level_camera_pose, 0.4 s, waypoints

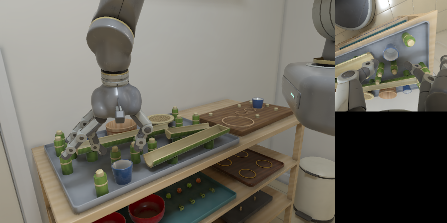R -132 247 530, -8 98 20, -98 -4 -21, 68, tips 0 -47 176, 30 124 157, 0 45 178, -30 125 157. Base. Camera 355, -1 29 96, 100 4 0
R467562383492598520402496479068t500500500i500500500m500500500r500500500 B500500500

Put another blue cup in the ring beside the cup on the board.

R467576383492598520402496479069r500499500
